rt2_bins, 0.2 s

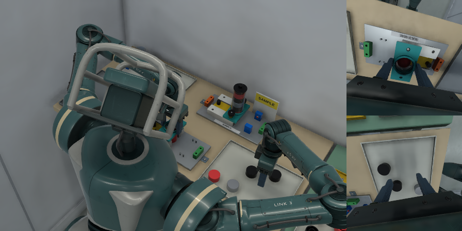R 414 -200 80, -1 0 -100, -97 -26 1, 63. L 363 162 80, 1 0 -100, -11 99 0, 57. Base. Camera -383 -516 1192, 51 46 -72, 68 -74 1

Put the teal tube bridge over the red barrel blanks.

0 128 128 128 128 128 128 109 128 128 125 128 128 128 143 128 128 128
